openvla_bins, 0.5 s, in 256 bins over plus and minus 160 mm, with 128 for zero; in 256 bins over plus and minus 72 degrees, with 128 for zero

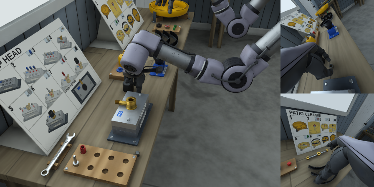R 113 -407 1239, -31 82 47, -40 -56 72, 96, tips 15 -12 123, 26 105 124, 5 106 125, -16 106 122, -40 102 103. L -7 -11 1013, 0 81 59, 4 59 -81, 14, tips 15 -27 124, 22 -66 126, 5 -44 74, -11 -40 66, -27 -37 59. Base. Camera 1474, 0 -81 -59

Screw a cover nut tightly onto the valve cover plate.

128 128 128 128 128 128 255 128 128 128 128 128 128 128 128 128 128 128 128 128 128 128 128 135 132 128 129 128 2 128 122 128 128 134 128 128 128 128 128 128 128 128 128 128 128 128 128
